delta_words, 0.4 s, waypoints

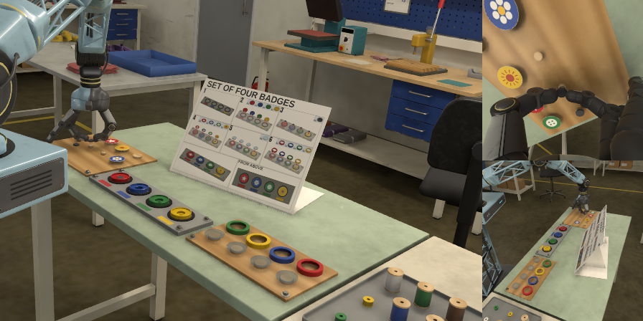R -424 589 1689, 0 100 0, -99 0 -14, 12, tips 0 -20 158, 30 119 162, 0 15 160, -30 119 162. Camera 615, 3 34 94, 100 -9 0

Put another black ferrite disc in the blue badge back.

R up 4 tipaway 0 close 3t500502499i500497502m500499499r500497502
